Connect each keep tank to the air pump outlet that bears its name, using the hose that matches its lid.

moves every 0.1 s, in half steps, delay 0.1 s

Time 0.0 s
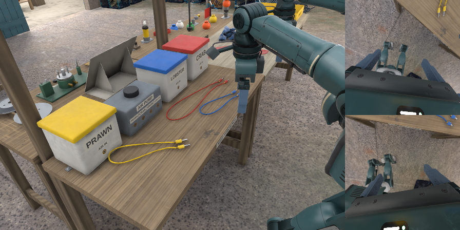C536 R588601479499600501518500598110e660568475 L540599401500600500518501598110e578562339

hold
B503499498
B510495493
B520490487
B530485480
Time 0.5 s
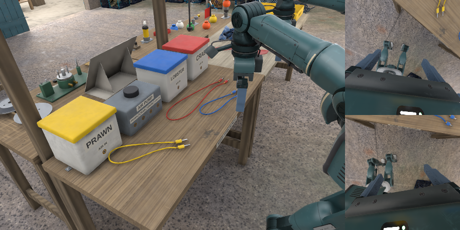C536 R587600482499600501520499598110e658568477 L537599405499600500519500598110e574562343

B538480474
B545476469
B552473465
B557470462
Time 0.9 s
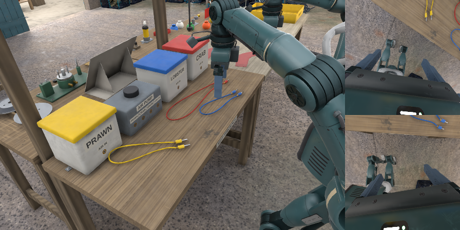C536 R581600500499600501528499596110e652568488 L524599427499600500528500596110e555562362

B559469460
B560468459
B560468459
B558469460
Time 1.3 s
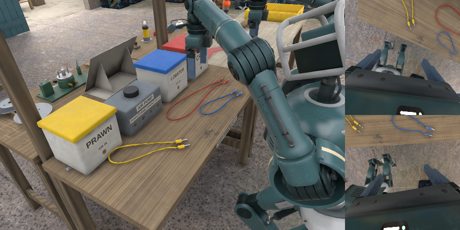C536 R574601524499600501539500592110e643568504 L509599459499600500539500592110e533562390

B554471463
B549474466
B542478471
B534483477
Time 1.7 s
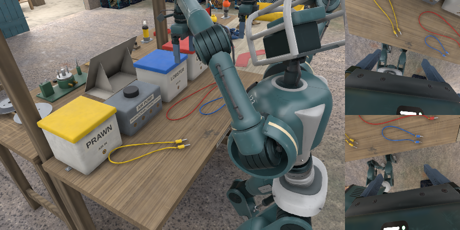C536 R572601546499600501549500587110e638568518 L500599487500600499548501587110e517562416

B525488483
B515492489
hold
hold
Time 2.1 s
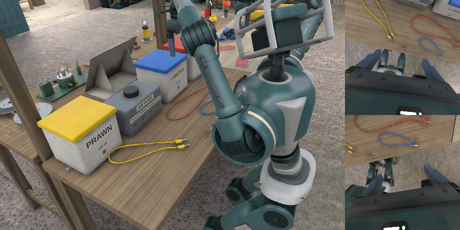C536 R571601553500600501552500586110e637568523 L498599497500600499552501586110e512562426

hold
hold
hold
hold
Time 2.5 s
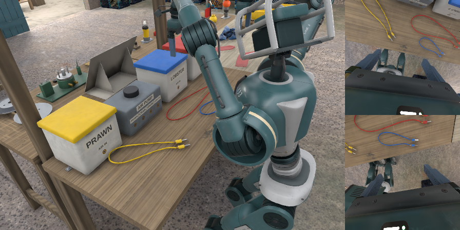C536 R572601552499600501552500586110e637568523 L498599496499600500551501586110e512562425

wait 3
E503501
E521504
E552511
E586518
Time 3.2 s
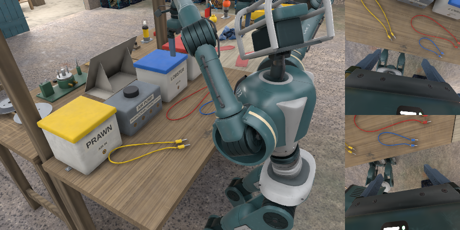C536 R572601552499600501552500586110e637568523 L498599497499600500551500586110e512562425

E611524
E619525
E607523
E578517
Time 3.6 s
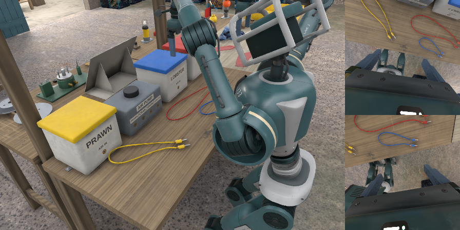C536 R572601552499600501552500586110e637568523 L498599497499600500551501586110e512562425

hold
hold
hold
hold
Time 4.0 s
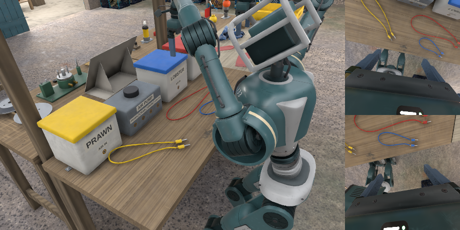C536 R572601552499600501552500586110e637568523 L498599497499600500551501586110e512562425

hold
hold
hold
L499516494502482503493e491496485
L497534490502460508482e488490472
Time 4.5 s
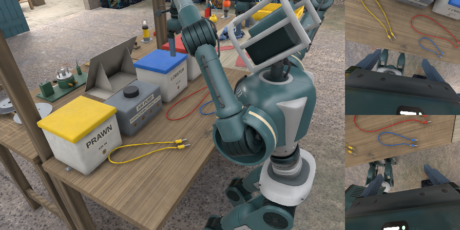C536 R572601553499600501552500586110e637568523 L498600496499600500547501588107e511562424

L495548484504442511500e487488466
L493556481504432514483e486492469
L492562479502426515500e487498478
L493564481500424516487e496498493
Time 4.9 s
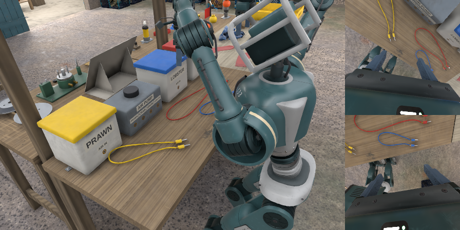C536 R572601552499600501552500586110e637568523 L497612492489599500502501600082e509560418

L495566480498424515500e499502505
L495564480495424515488e502506515
L494564478494422513500e493514523
L494564478491422512491e491518528
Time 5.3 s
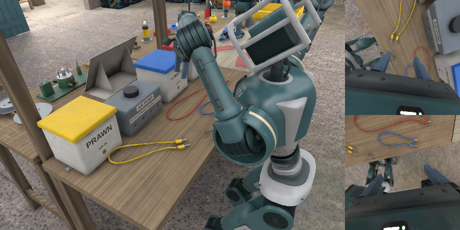C536 R572601552499600501552500586110e637568523 L496626488481597488448501586061e508561420

L496564477490422511500e484526531
L498564480489424509492e482530532
L498562480490424506500e471536529
L495562480490422506493e462540525
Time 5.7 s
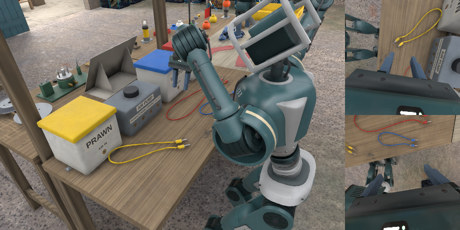C536 R572601552499600501552500586110e637568523 L495639483486595471411501545044e504568427

L495562480490422503500e457542519
L498562480489422502496e456544512
L499562482491422501500e448548503
L500560484493422500497e448548494
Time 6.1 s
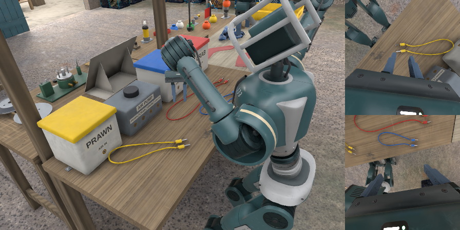C536 R572601552499600501552500586110e637568523 L494653479505592461401500489033e494577430

L498560485495422499500e445546482
L498558485496422498500e442546474
L499558487497420499500e445540463
L497558488498422501500e447540455
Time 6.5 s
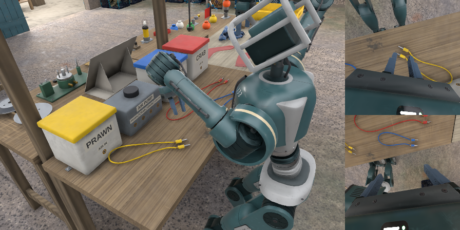C536 R571601552499600501552500586110e637568523 L494665476527591467422500437030e483587425

L497558488500422500500e454532451
L497558488500422500500e455534445
L496560486500422500500e458536441
L494566483500422500500e458542434
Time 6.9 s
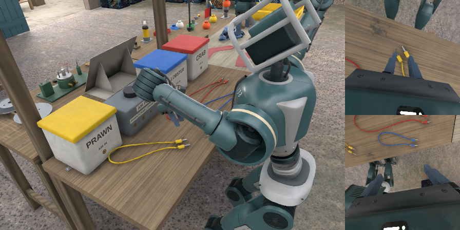C536 R572601552499600501552500586110e637568523 L493678473540591487469500405030e473594414

L493570476500426500500e462544429
L492572472500432500500e468546431
L493562474500448500500e477540446
L494546478500466500500e485534463
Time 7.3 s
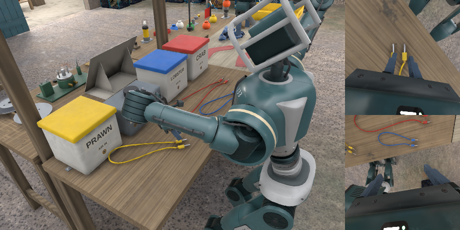C536 R571601552499600501552500586110e637568523 L492693468542591507517500401030e466604400

L496524489500484500500e490526476
Le494518487
L500500500
hold
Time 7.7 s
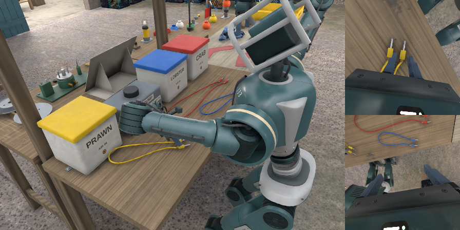C536 R572601552499600501552500586110e637568523 L492696467541591511524500403030e465608396

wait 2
L500502500500498500500
L502506499
L503510501
L504512500498498501500
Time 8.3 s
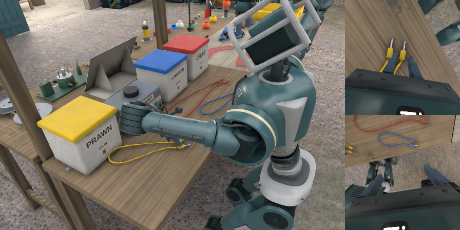C536 R572601552499600501552500586110e637568523 L492696466541591511525500403030e464608397

L503512501
L504510500500498500500
L504510500
L503510501500498500500
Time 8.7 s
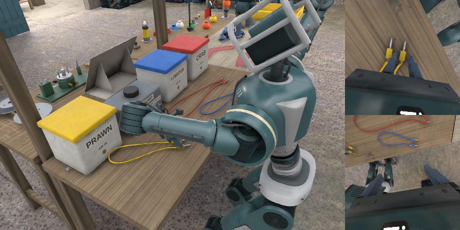C536 R572601552499600501552500586110e637568523 L493699466541591511526500403030e464609397

L503512501
L501512502500498500500
L500512500
L500510500
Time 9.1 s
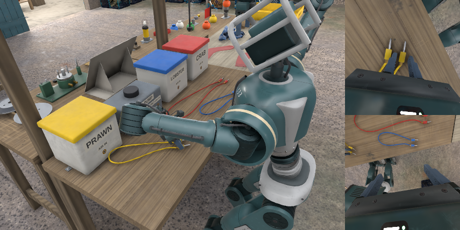C536 R572601552499600501552500586110e637568523 L493701467540591511527500404030e464610398

L502510499
L500512500
L500512500
L500512500
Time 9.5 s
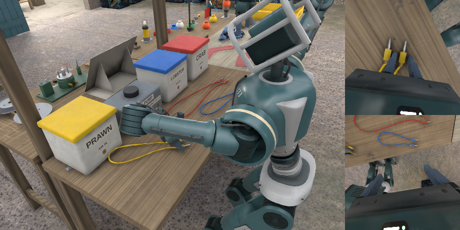C536 R572601552499600501552500586110e637568523 L493704467541591511527500404030e464611399

L500500500
hold
hold
hold
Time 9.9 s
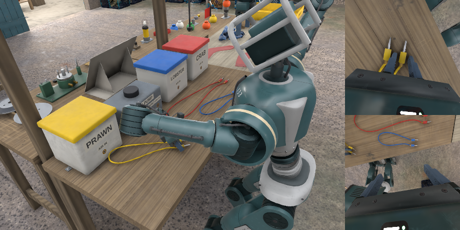C536 R572601552499600501552500586110e637568523 L493704467540591511527500404030e464611399

hold
hold
L496500498
L495502496500500500470
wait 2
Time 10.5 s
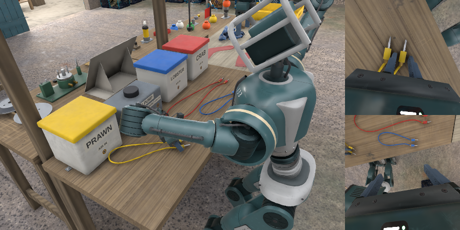C536 R572601552499600501552500586110e637568523 L493704466541591511527500404026e464611398

hold
hold
hold
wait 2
L492470498500508500500
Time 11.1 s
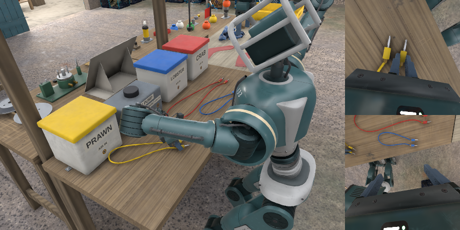C536 R572601552499600501552500586110e637568523 L493704466541591511527500404015e464611398

L484440493500518500500
L480428491500542500500
L478434487500566500500
L478440487499578498500
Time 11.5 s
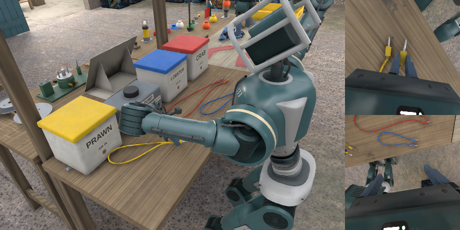C536 R572601552499600501552500586110e637568523 L489692464542591502506500400015e465607397

L477444486500580500500
L475452485500582500500
L472460484500582500500
L469470484500580500500e510486532
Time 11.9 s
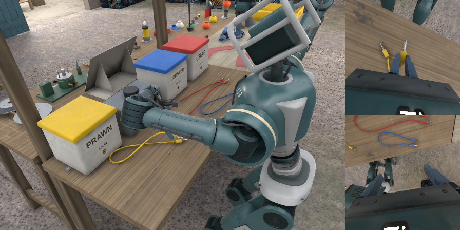C536 R572601552499600501552500586110e637568523 L484681461537591479449500414015e466605404

L464476482500580500500e511482526
L461484482500582500500e508490521
L461492482500580500500e503498510
L458496481501580502500e503492501
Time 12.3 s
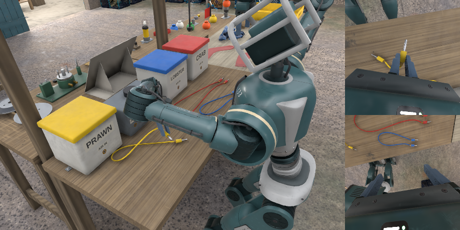C536 R572601552499600501552500586110e637568523 L476676458519590461410500457015e468603408

L454502478501582502500
L452506478500580500500
L450510479500580500500
L448512480500580500500
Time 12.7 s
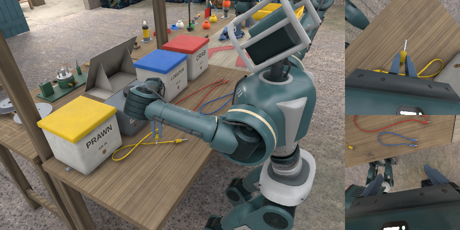C536 R572601552499600501552500586110e637568523 L466677453494590458401500514015e467602405

L451512481500580500500
L450512479500582500500e495492454
L450514479500580500500e497492448
L448514480500580500500
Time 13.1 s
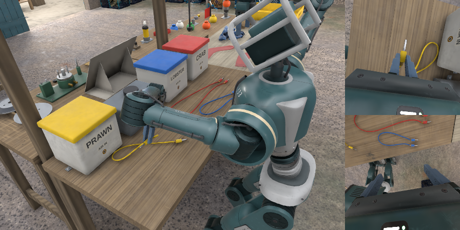C536 R572601552499600501552500586110e637568523 L456679449471590468426500567015e466601396

L451514481500582500500
L452512482500580500500
L450514483500580500500
L450516486500580500500e504530414
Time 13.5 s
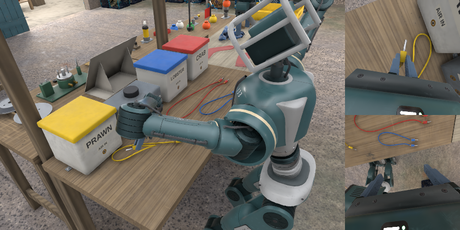C536 R572601552499600501552500586110e637568523 L445682445459590490476500597015e466603380

L446522488500580500500e506538417
L442530497501576502500
L440536506501570502500
L448536515500554500500
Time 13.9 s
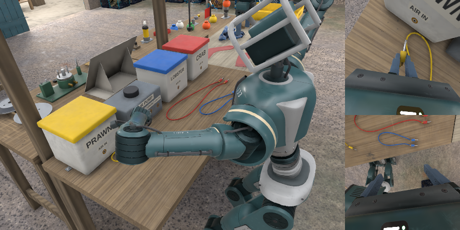C536 R572601552499600501552500586110e637568523 L434688443460590514532500595015e467611367

L461530517500534500500
L479518512498518501500
L492506507
hold
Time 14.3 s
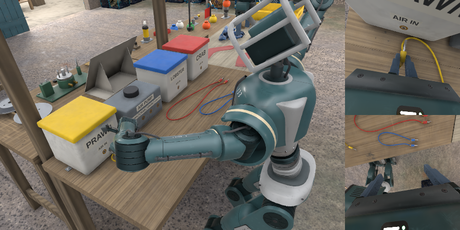C536 R571601552499600501552500586110e637568523 L427693446464591522552500585015e466613368

hold
hold
L492500495
L484500493
L479500492502500499500
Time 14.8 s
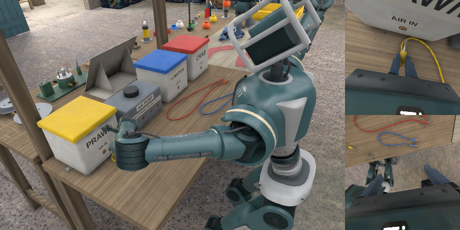C536 R572601552499600501552500586110e637568523 L426693446463591522552501585015e466613368

L481498495
L481498500
L484500505
L486500508
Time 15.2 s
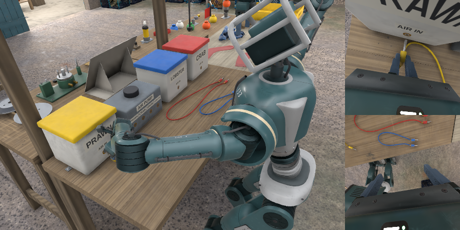C536 R572601552499600501552500586110e637568523 L421693445464591522552500585015e466614369

L487500510
L486500508
L486500508
L491500505501500502500
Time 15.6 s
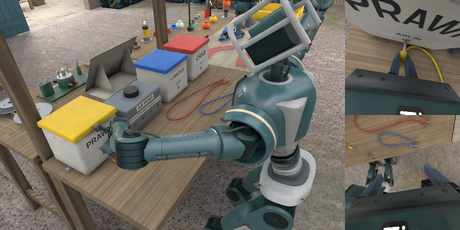C536 R572601552499600501552500586110e637568523 L419693447464591522552500585015e465614371

hold
hold
hold
L488500507
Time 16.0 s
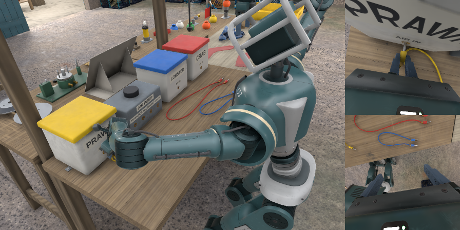C536 R572601552499600501552500586110e637568523 L418693447463590523552500585015e465615371

L478498513
L475498517
L472498519
L470498520
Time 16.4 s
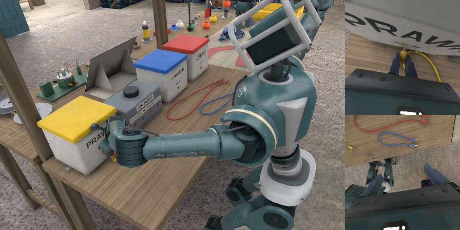C536 R572601552499600501551500586110e637568523 L415693449464591522552500585015e464615375

L465498523
L465498523e497498523
L472496519
L472496519
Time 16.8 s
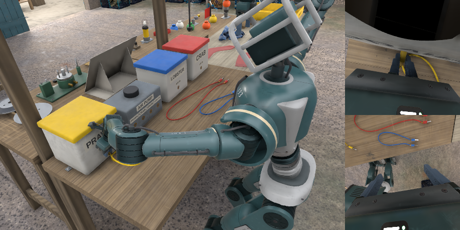C536 R572600552499600501551500586110e637568523 L413693450465592521552500585015e464615378

hold
hold
L484498512
L493498504
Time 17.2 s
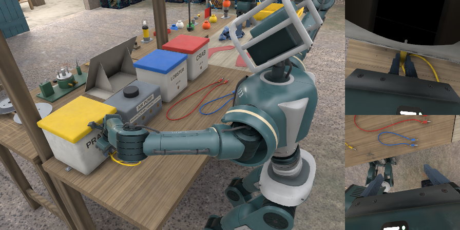C536 R572600552499600501552500586110e637568523 L413693450466592520552500585015e464615377

L498498501
L502498499
L503498498
hold
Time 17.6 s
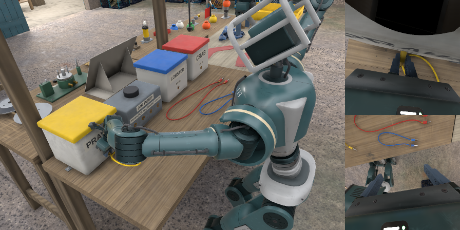C536 R571601553500600501552500586110e637568523 L413693450464591522552500585015e464615376

hold
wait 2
R503502501
R503508505499500503500
R506514510
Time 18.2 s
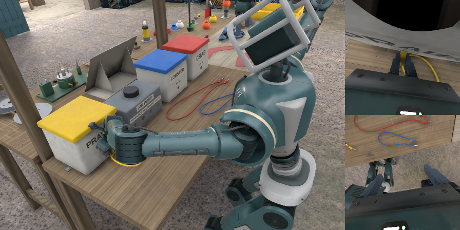C536 R571601553499600501552500586110e638569524 L413693450464591522552500585015e464615376

R507520515499502505500
R506526517497502507500
R507534519497502507500
R506542522498500508500
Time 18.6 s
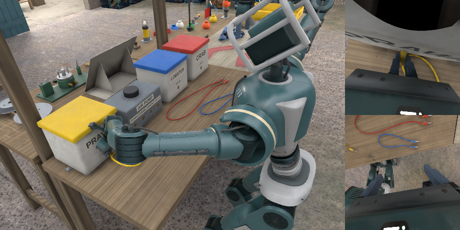C536 R572606556496600499552503585110e640573527 L413693450464591522552500585015e464615376

R504548523496500509500
R501556525495498510500
R497564523496498512500
R491570520496496512500
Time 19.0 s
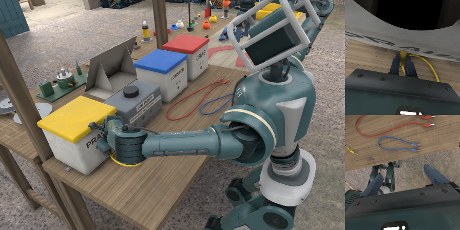C536 R573617562489599496551510585110e645582532 L413693450464591522552500585015e464615376

R485576514494494513500
R477582509494492513500e511562538
R468586501493490516500e508570540
R457590491494486518500e500572539
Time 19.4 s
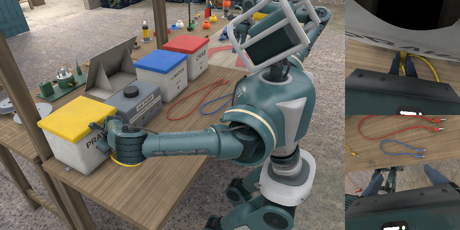C536 R568634564479597491546518587110e647595540 L413693450464591522552500585015e464615376

R445590479494482518500e493576542
R435588466494480518500e482578544
R424584452496476521500e472578543
R415578437497472523500e466580541
